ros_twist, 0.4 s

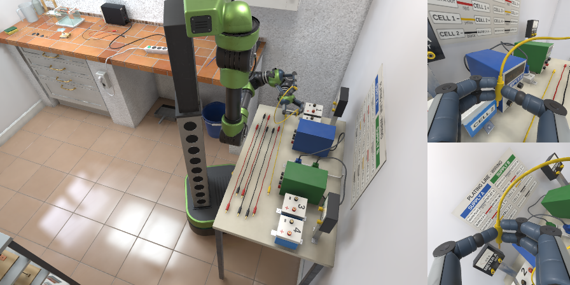R 389 -80 359, 63 -78 -2, -57 -45 -69, 3, tips 0 -10 127, 12 11 130, -12 10 131. L 450 -41 148, 30 -93 -19, -95 -29 -12, 5, tips 0 12 127, 12 -11 129, -12 -11 129. Base. Camera -62 -1065 1180, 4 65 -76, 99 -10 -4

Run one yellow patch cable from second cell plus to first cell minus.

right_twist: {linear: {x: 0.193, y: 0.129, z: -0.050}, angular: {x: -0.39, y: 0.31, z: 0.42}}
right_gripper: {position: 0.000}
right_thumb: {thumb_x: 0.000, thumb_y: -0.001, thumb_z: 0.003}
right_index: {index_x: 0.000, index_y: 0.000, index_z: 0.000}
right_middle: {middle_x: 0.000, middle_y: 0.000, middle_z: -0.004}
left_twist: {linear: {x: 0.059, y: -0.015, z: 0.013}, angular: {x: -0.19, y: 0.04, z: 0.03}}
left_gripper: {position: 0.000}
left_thumb: {thumb_x: 0.000, thumb_y: 0.000, thumb_z: 0.000}
left_index: {index_x: 0.000, index_y: 0.000, index_z: 0.000}
left_middle: {middle_x: 0.000, middle_y: 0.000, middle_z: 0.000}
cmd_vel: {linear: {x: 0.000, y: 0.000}, angular: {z: 0.000}}
